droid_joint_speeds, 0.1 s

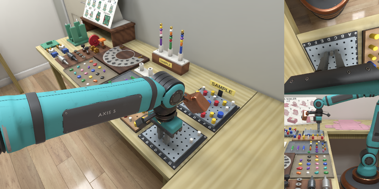R joints 1 -14 120 0 73 -6, 505 -4 22, 0 0 -100, -8 100 0, 21. Camera 232 -296 565, 42 64 -65, 80 -59 -6

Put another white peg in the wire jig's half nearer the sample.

[-0.05, -0.01, -0.12, 0.00, 0.12, 0.05, 0.81]
